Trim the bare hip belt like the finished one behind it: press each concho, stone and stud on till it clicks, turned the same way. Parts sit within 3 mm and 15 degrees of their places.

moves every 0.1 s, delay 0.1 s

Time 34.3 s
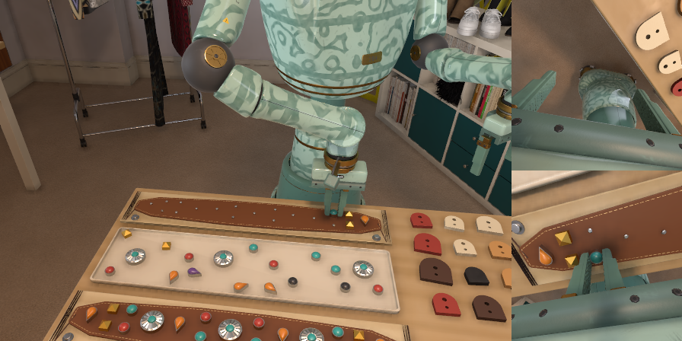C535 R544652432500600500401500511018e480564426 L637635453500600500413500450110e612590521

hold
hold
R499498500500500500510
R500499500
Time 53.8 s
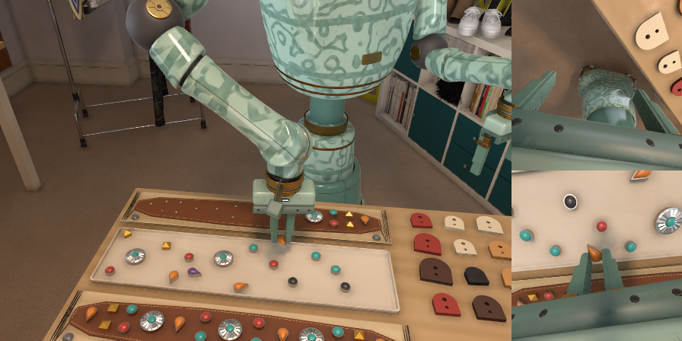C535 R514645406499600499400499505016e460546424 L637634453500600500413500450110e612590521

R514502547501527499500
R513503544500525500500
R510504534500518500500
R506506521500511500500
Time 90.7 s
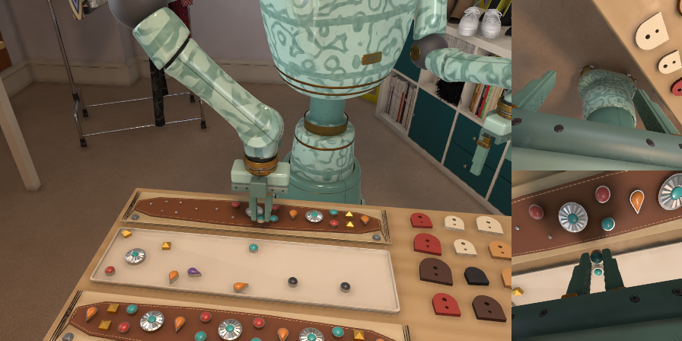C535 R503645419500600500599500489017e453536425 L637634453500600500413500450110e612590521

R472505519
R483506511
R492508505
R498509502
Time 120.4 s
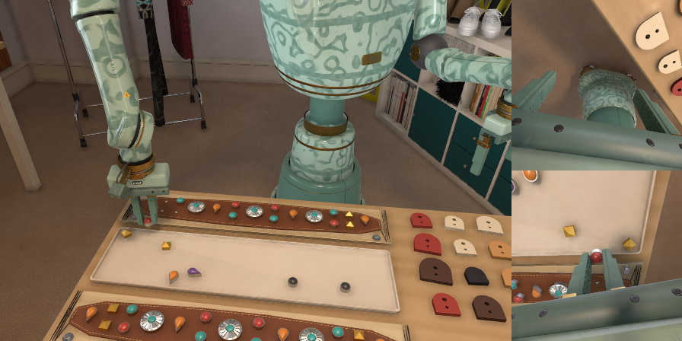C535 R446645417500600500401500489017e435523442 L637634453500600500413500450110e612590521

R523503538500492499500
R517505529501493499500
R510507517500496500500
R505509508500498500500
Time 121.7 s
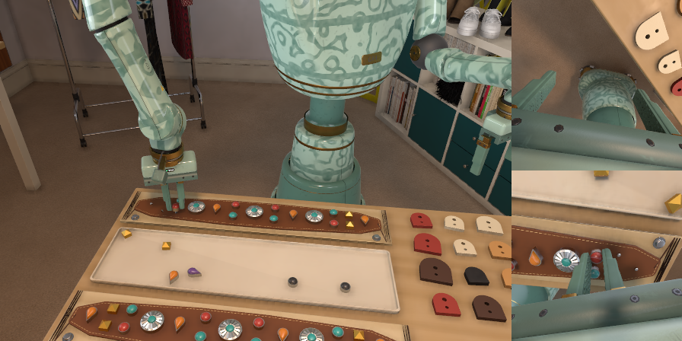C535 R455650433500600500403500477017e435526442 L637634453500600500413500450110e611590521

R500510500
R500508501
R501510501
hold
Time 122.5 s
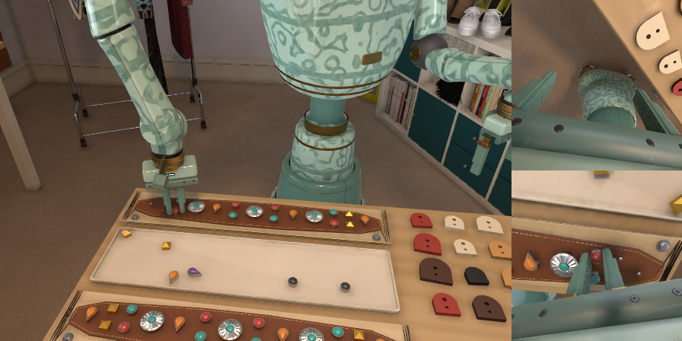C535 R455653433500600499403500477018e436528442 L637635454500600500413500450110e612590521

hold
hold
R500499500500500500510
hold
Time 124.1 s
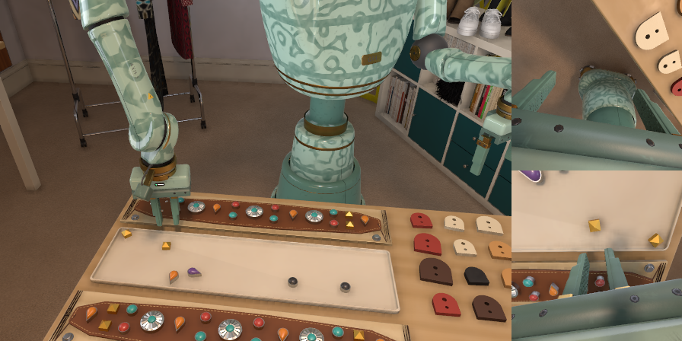C535 R455647416500600500401500490024e437526440 L637634453500600500413500450110e611590521

R499508488499503501500
R500504495
R500501499500500500500
hold
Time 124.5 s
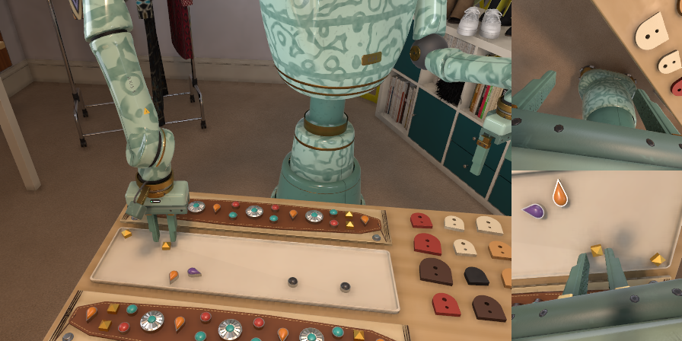C535 R455650407500600500400500497024e439531438 L637634453500600500413500450110e611590521

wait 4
R500499501
hold
R500500501
hold
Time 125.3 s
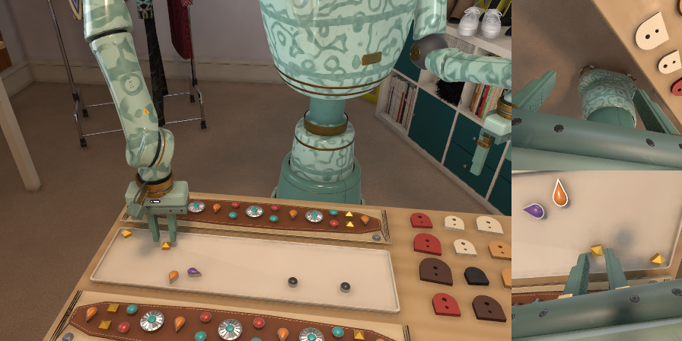C535 R454650407500600500400500497024e439531438 L637634453500600500413500450110e611590521

hold
R500504500500499500500
R500508500500498500500
R500511501
R500511501
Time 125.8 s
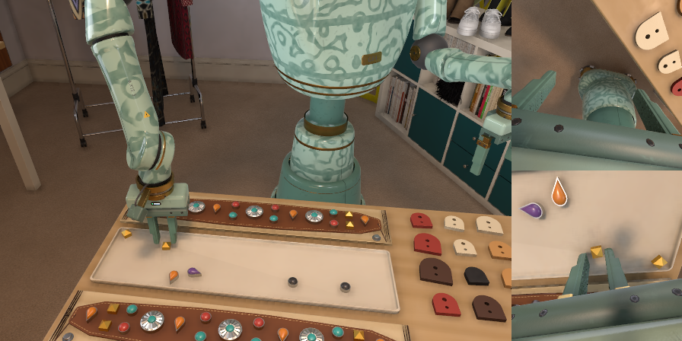C535 R454652407500600500400500495024e440532438 L637634453500600500413500450110e611590521

R499506500
R500502500
hold
R500499500500500500477
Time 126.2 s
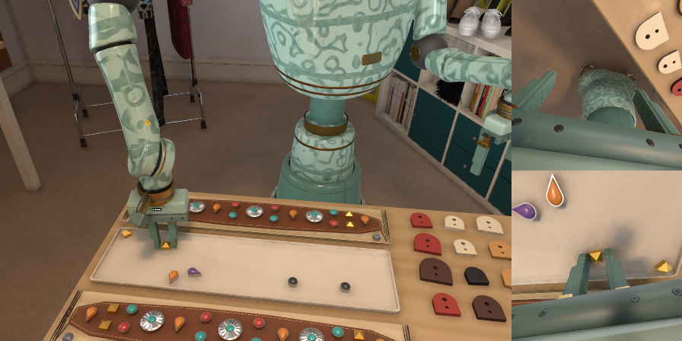C535 R454655407500600500400500495024e441535437 L637634453500600500413500450110e611590521

R500499500
hold
hold
R500498500
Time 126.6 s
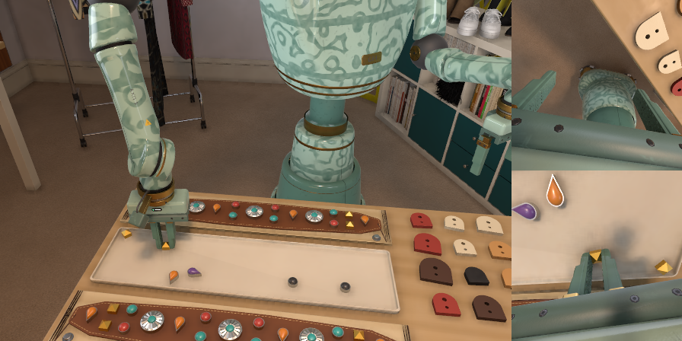C535 R454655407500600500400500495015e441535437 L637634453500600500413500450110e611590521

R500490500
R500481501
R499479508500501500500
R498483516500502500500
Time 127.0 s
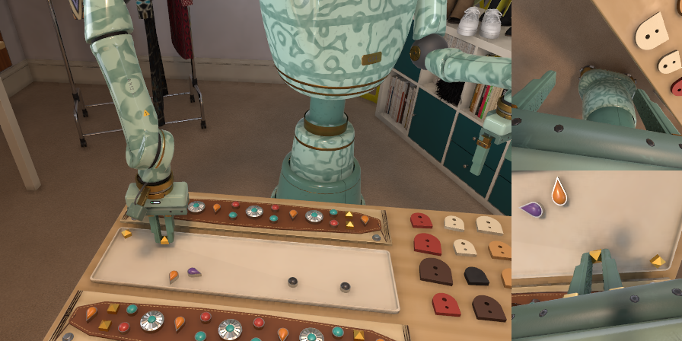C535 R454649408500600500400500495015e439531438 L637634453500600500413500450110e611590521

R496489528500504500500
R494494539500505499500
R492497544500506499500
R492499544500506500500
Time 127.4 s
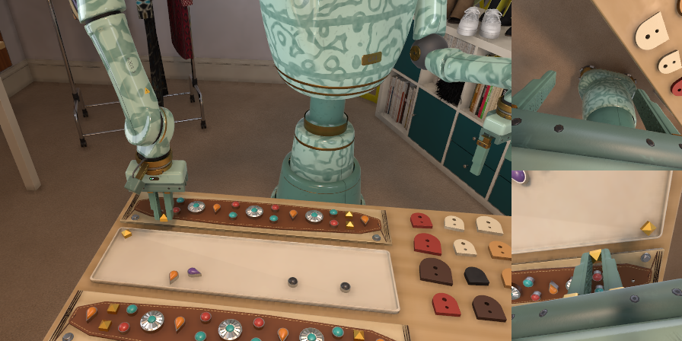C535 R452645421500600500400500502015e435523442 L637634453500600500413500450110e611590521

R493501544501506500500
R493503540501505500500
R495505531500504500500
R498507519500503499500
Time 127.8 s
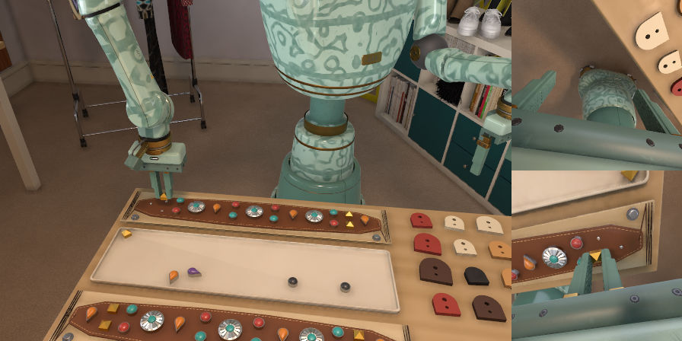C535 R448646439500600500400500510015e433520444 L637634453500600500413500450110e612590521

R499509509
R499509502
R500505500
hold
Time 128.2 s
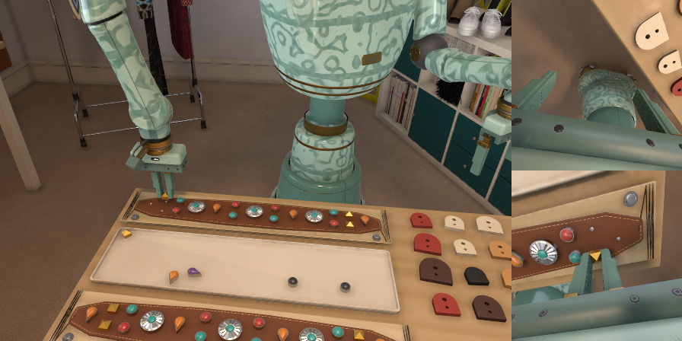C535 R448650442501600500401501512015e434523444 L637634453500600500413500450110e611590521

hold
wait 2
R500500499
hold
hold
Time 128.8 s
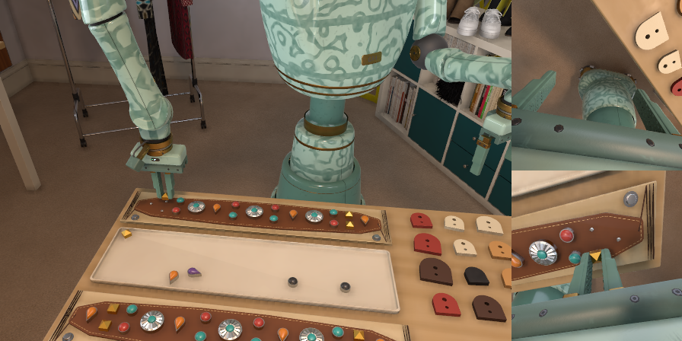C535 R447650442500600500401500512015e434523444 L637634453500600500413500450110e611590521

hold
R500503500500501500500
R500507500500502500500
R500509501
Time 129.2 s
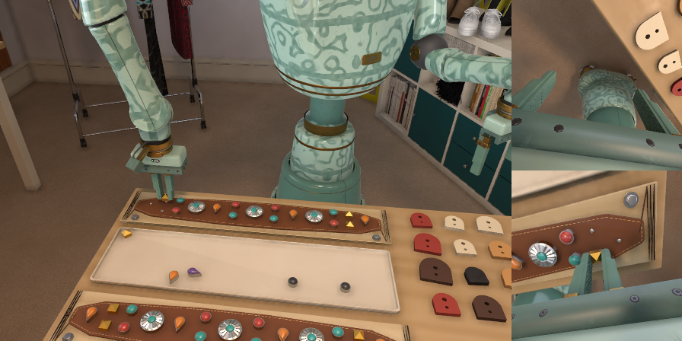C535 R447651442500600500401500513015e434524444 L637634454500600500413500450110e611590521

R500510501
R501509500
R501511500
hold
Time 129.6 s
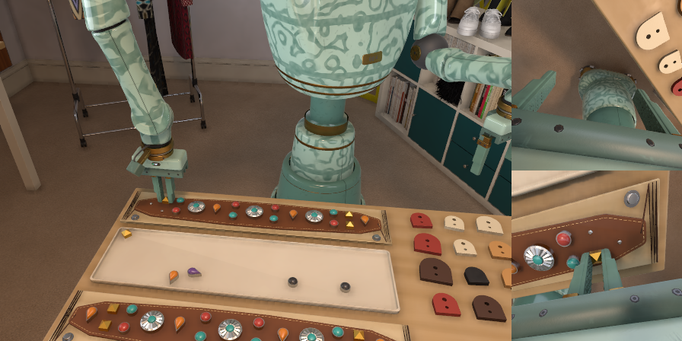C535 R447653442500600500401500513015e435526443 L637634454500600500413500450110e612590521

hold
hold
R501504500
R500499500
R500498500500500500500
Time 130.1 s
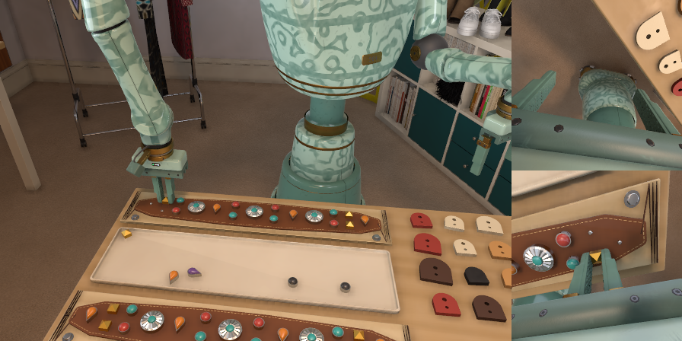C535 R447653442500600500401500513015e435527443 L637634454500600500413500450110e612590521

hold
hold
hold
R500499500500500500510
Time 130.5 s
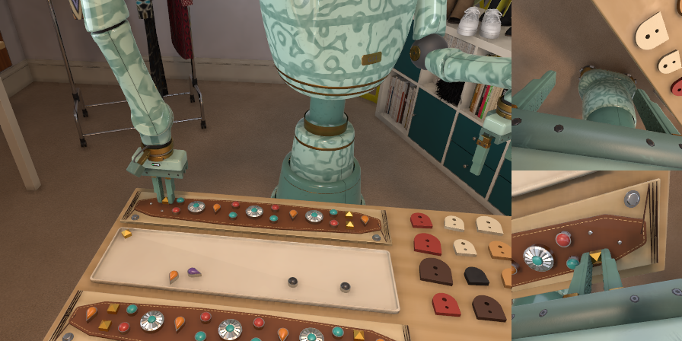C535 R447653442500600500401500513015e435526443 L637634453500600500413500450110e611590521

R500500500500500500506
hold
hold
hold
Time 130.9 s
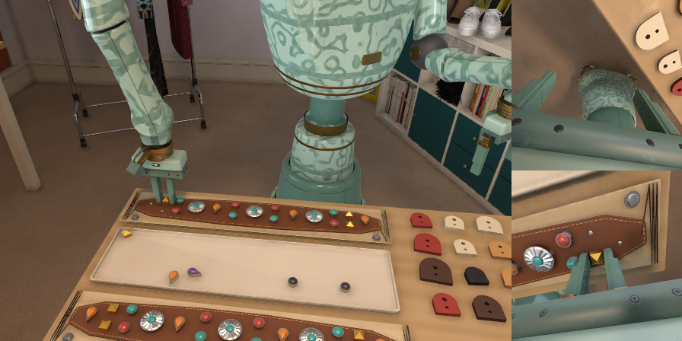C535 R447653442500600500401500513021e435527443 L637634453500600500413500450110e611590521

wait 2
R500498501
R500491501
R500485499500501500503
R497485494500505500500
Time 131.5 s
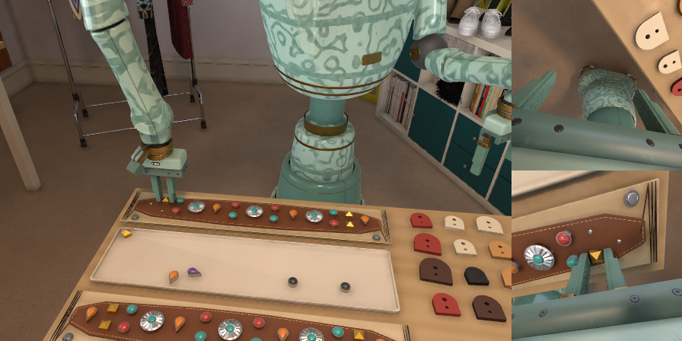C535 R447652443500600500401500513021e434525444 L637634453500600500413500450110e611590521

R493489489500510500500
R486494479500517500500
R480496470500524500500
R479498468500526500500
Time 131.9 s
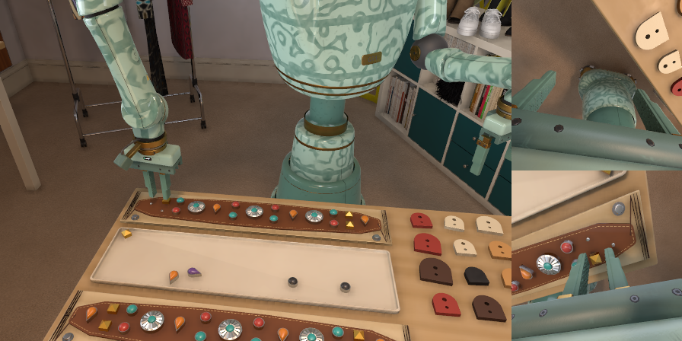C535 R444647437500600500404500529024e433520444 L637634454500600500413500450110e611590521

R479499467500527500500
R480501468500527500500
R481503470499525500500
R486507478499518500500
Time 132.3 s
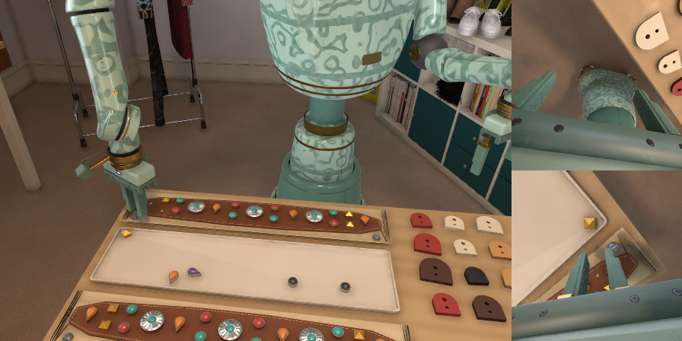C535 R435646423500600500423500564024e434522443 L637634454500600500413500450110e611590521

R491509487500511500500
R496506495500506501500
R499502499
hold
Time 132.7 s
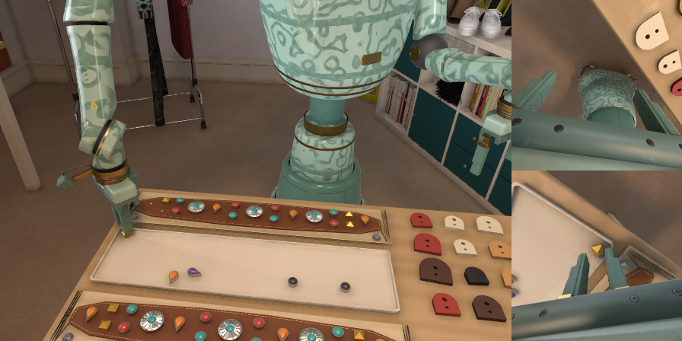C535 R431650416500600500437500577024e435527442 L637634453500600500413500450110e611590521

hold
hold
hold
hold
R499500501
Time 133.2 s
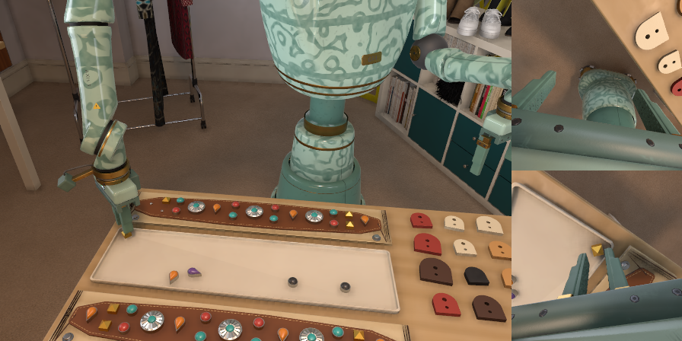C535 R431650416500600500437500578024e436527442 L637634453500600500413500450110e611590521

hold
hold
hold
R500502500
R500506500
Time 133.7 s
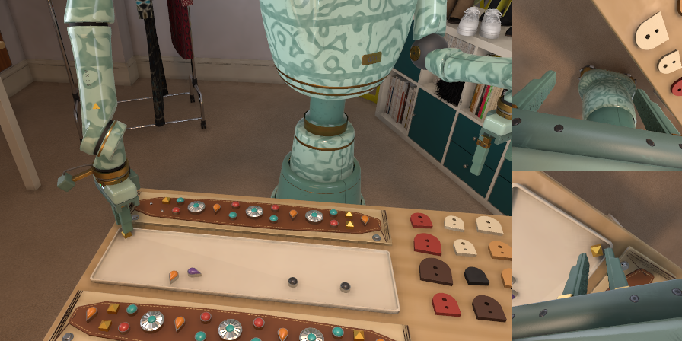C535 R431650416500600500437500578024e436527442 L637634453500600500413500450110e611590521

R500509500
R500509500
R500506500
R500502500
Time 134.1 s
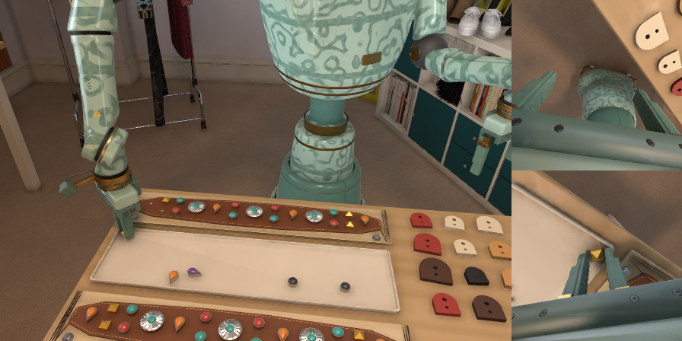C535 R431654416500600500437500577024e437530442 L637634453500600500413500450110e611590521

R502500497
R505499494
R507499491
R508500491
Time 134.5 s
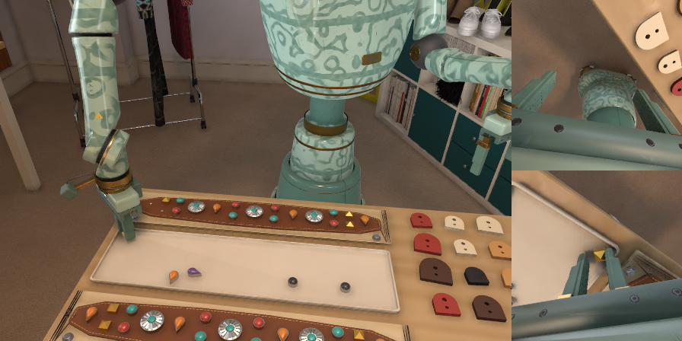C535 R432654414500600500437500577024e437531441 L637634453500600500413500450110e611590521

R506500494
R503500498
R500495501
R499490502
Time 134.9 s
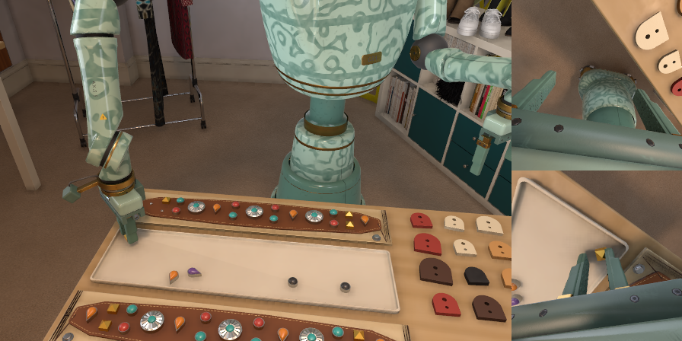C535 R434653412500600500437500577024e438532441 L637634453500600500413500450110e611590521

R499492502
hold
R500499501
hold
hold
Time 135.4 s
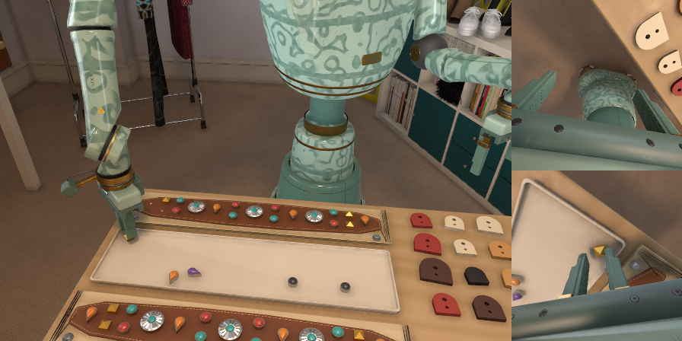C535 R434651413500600500437500577024e436529441 L637634453500600500413500450110e612590521

R498500502
R496502503500501500500
R497507503
R499512501
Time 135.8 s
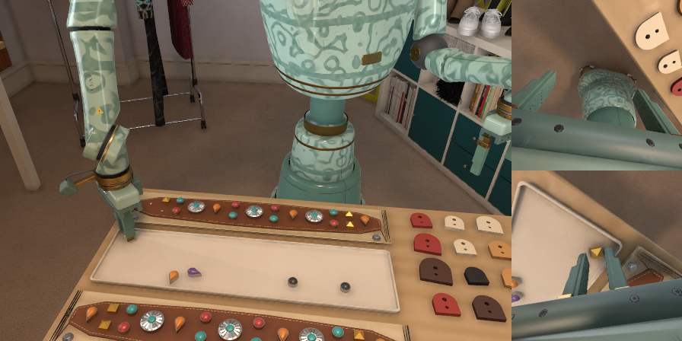C535 R433651413500600500438500578024e436529441 L637634453500600500413500450110e611590521

R500509500
R500502500500500500476
R500499500
hold
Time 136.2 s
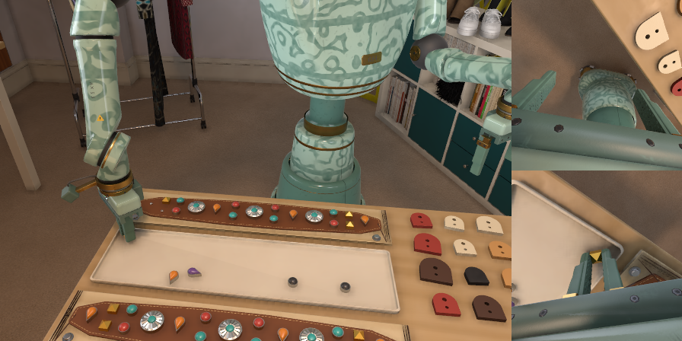C535 R433654414500600500438500578015e437532441 L637634453500600500413500450110e611590521

hold
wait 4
R500498501
R500489501
R501481501500499500500
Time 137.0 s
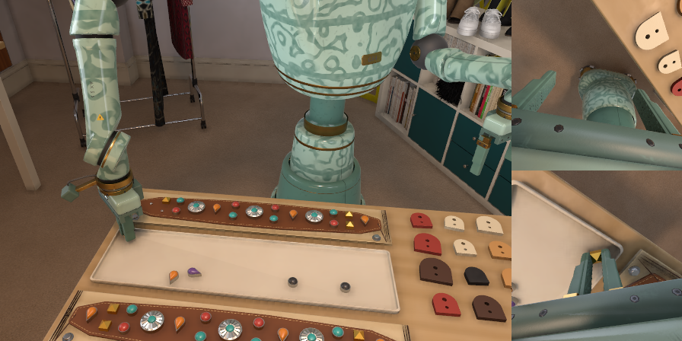C535 R433654414500600500438500578015e437532441 L637634453500600500413500450110e611590521

R504481504500495500500
R507484509500490499500
R512489516501482499500
R516494523501475500500
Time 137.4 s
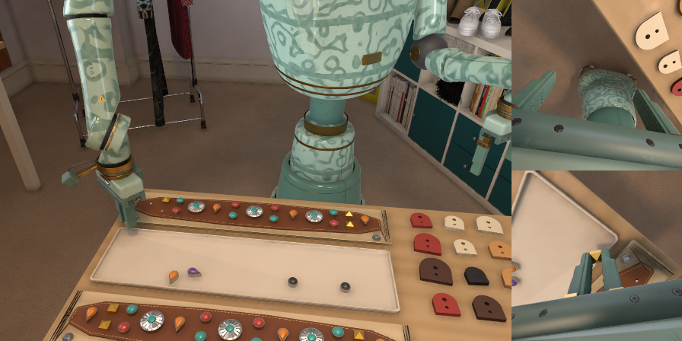C535 R434646416500600500429500571015e435524442 L637634453500600500413500450110e611590521

R518497526500473500500
R519499525500473499500
R518501525500473500500
R516503523500475500500
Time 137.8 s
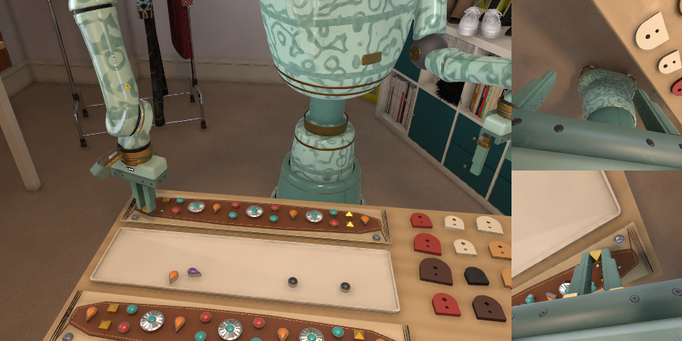C535 R442645427500600500407500536015e434520444 L637634454500600500413500450110e611590521

R512505517500481499500
R508507511500488499500
R504509505500494500500
R501509502
